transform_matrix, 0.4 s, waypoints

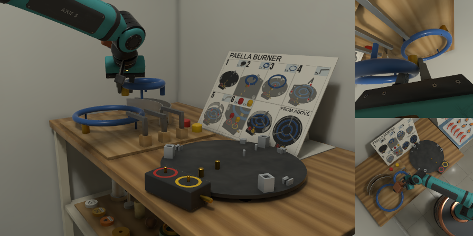R 594 475 162, 13 63 -76, -98 20 0, 24. Camera 349 -535 327, 37 89 -25, 92 -39 0
matrix: -0.149 -0.981 0.126 0.594 -0.749 0.195 0.634 0.475 -0.646 0.000 -0.763 0.162; gripper: 0.024

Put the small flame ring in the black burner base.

matrix: 0.148 -0.981 -0.122 0.651 -0.754 -0.192 0.628 0.297 -0.640 -0.001 -0.769 0.162; gripper: 0.000
